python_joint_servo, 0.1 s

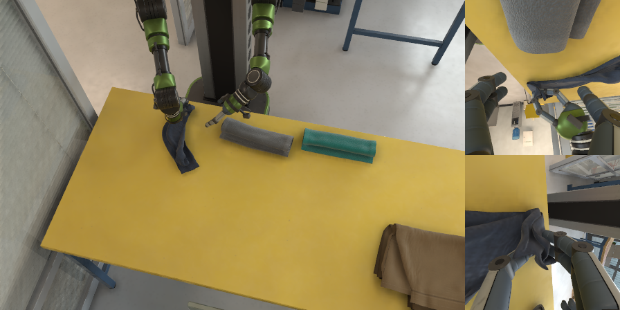R joints -24 14 62 2 -80 -157, 383 -39 837, -71 0 -71, -71 0 71, 0, tips 0 -9 146, 12 8 148, -12 8 147. L joints 9 -15 93 60 -53 144, 411 107 878, -2 -62 -78, 97 -20 14, 106, tips 0 62 146, 12 -60 147, -12 -60 146. Torso joints 779. Base. Camera 1323 444 2328, -45 -14 -88, -24 97 -3
right.servo_j([-0.419, 0.239, 1.086, 0.035, -1.402, -2.736])
right.gripper.move(0.000)
right.move_thumb(0.000, -0.009, 0.146)
right.move_index(0.012, 0.008, 0.148)
right.move_middle(-0.012, 0.008, 0.147)
left.servo_j([0.149, -0.261, 1.629, 1.049, -0.920, 2.514])
left.gripper.move(0.106)
left.move_thumb(0.000, 0.062, 0.146)
left.move_index(0.012, -0.060, 0.147)
left.move_middle(-0.012, -0.060, 0.146)
torso.move(0.779)
base.move(0.000, 0.000, 0.000)

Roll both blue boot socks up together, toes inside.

right.servo_j([-0.440, 0.168, 1.208, -0.009, -1.353, -2.706])
right.gripper.move(0.002)
right.move_thumb(0.000, -0.015, 0.145)
right.move_index(0.012, 0.015, 0.147)
right.move_middle(-0.012, 0.015, 0.146)
left.servo_j([0.148, -0.261, 1.630, 1.049, -0.920, 2.514])
left.move_thumb(0.000, 0.062, 0.145)
left.move_index(0.012, -0.061, 0.146)
left.move_middle(-0.012, -0.061, 0.146)
